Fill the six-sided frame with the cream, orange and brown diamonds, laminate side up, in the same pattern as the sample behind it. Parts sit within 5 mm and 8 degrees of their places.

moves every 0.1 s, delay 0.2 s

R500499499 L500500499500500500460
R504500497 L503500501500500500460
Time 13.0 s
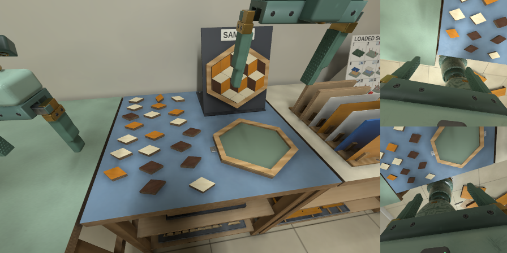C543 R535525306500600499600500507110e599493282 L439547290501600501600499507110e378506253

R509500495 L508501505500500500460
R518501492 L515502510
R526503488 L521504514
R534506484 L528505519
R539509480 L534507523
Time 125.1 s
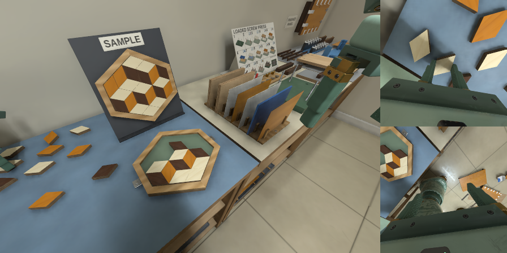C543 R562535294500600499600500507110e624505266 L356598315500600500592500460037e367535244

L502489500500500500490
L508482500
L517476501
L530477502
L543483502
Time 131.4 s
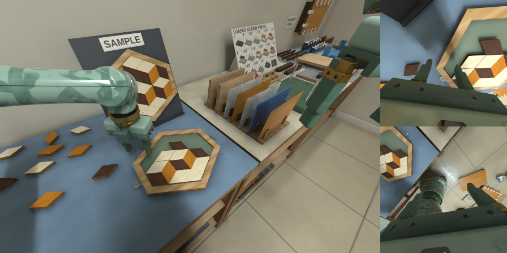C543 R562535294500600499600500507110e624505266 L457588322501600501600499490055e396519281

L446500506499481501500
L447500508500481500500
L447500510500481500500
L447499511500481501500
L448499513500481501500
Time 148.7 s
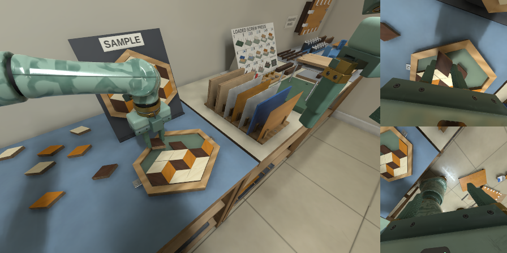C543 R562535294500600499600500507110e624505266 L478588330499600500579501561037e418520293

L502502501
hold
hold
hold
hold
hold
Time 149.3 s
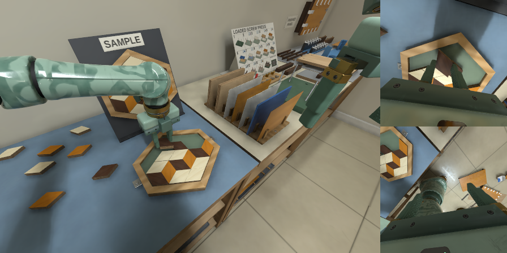C543 R562535294500600499600500507110e624505266 L481590331500600500581500559037e420521294

hold
L499502499
L498505500
L499506500
L500505499
L503503498
L505501497
L504503497
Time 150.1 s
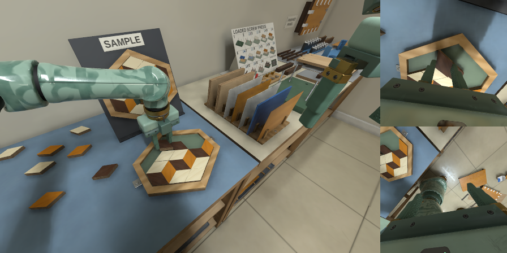C543 R562535294500600499600500507110e624505266 L480592331500600500581500559037e420523294

L502505498
hold
L501501499
L500500499
hold
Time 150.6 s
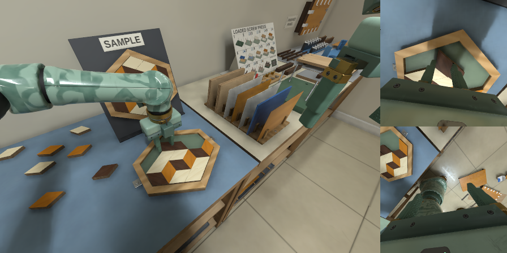C543 R562535294500600499600500507110e624505266 L482594331500600500580500559037e421524294

hold
hold
L500500499500500500518
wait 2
L499499500
L499498500
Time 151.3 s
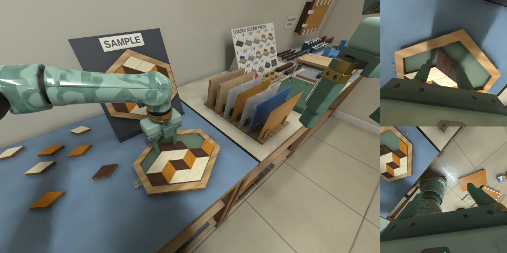C543 R562535294500600499600500507110e624505266 L482594330500600500580500559055e421524295

L496494500500501500500
L492489500500503500500
L482487499500506500500
L471487499500510500500
L459491499500514500500
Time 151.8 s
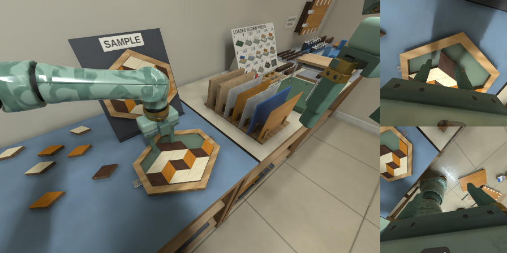C543 R562535294500600499600500507110e624505266 L477591331500600500583500555055e417522293

L452496499500517500500
L448499499499518500500
L448499499499518501500
L449499498500518501500
L449500499500518500500
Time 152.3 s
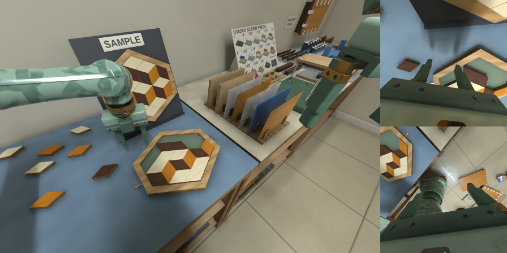C543 R562535294500600499600500507110e624505266 L452588330500600500596500527055e397525283

L448500499499518500500
L448500499499518500500
L449500499500518500500
L450501499500518501500
L457504498499516501500
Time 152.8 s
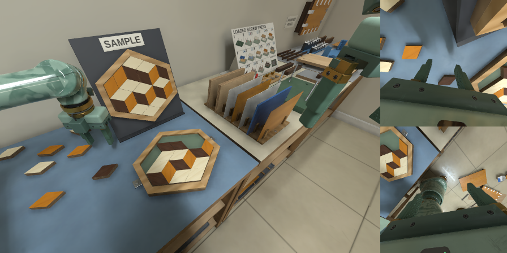C543 R562535294500600499600500507110e624505266 L423588330501600500600499493055e382530270

L465508499499512500500
L476510500500508500500
L486509499501505501500
L494506499
hold
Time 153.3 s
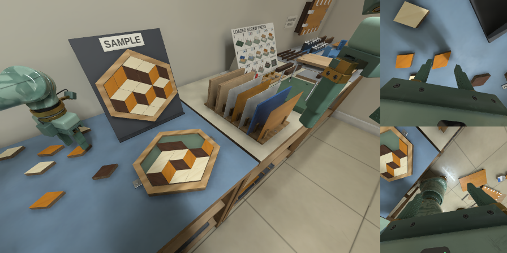C543 R562535294500600499600500507110e624505266 L407592330500600500596500473055e377535264

L500501500500500500500
hold
hold
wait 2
L500505500
L500510500
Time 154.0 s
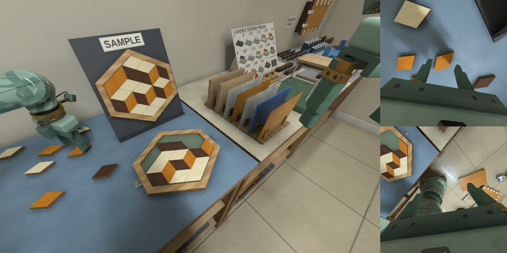C543 R562535294500600499600500507110e624505266 L406594330500600500596500472055e377535264

L500511500
L500508500
L500504499
hold
hold
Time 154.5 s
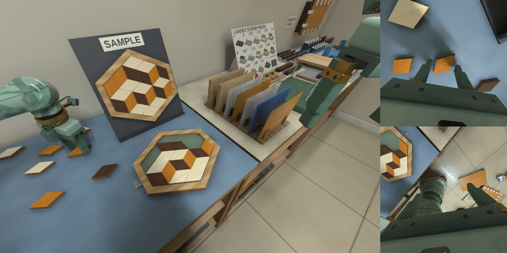C543 R562535294500600499600500507110e624505266 L406598330500600500596500472055e377537264

hold
L500500500500500500460
L500500500500500500460
L500499499500500500462
hold
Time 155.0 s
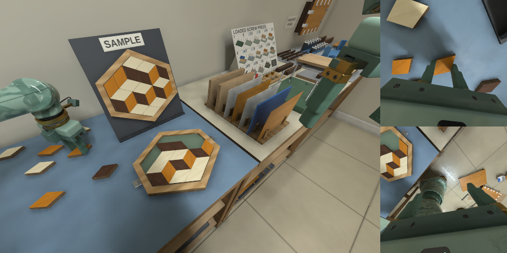C543 R562535294500600499600500507110e624505266 L406598330500600500596500472037e377537264

L501496499
L502489500
L507482500500498500500
L515475499500494500500
L527476498500489500500
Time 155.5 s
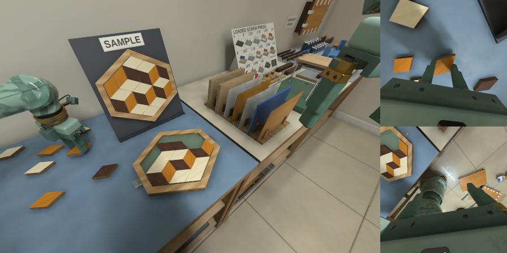C543 R562535294500600499600500507110e624505266 L407594330500600500596500474037e377535264

L538482497500485500500
L545490497500483500500
L547496496500481500500
L547499496500481500500
L547499496500482500500
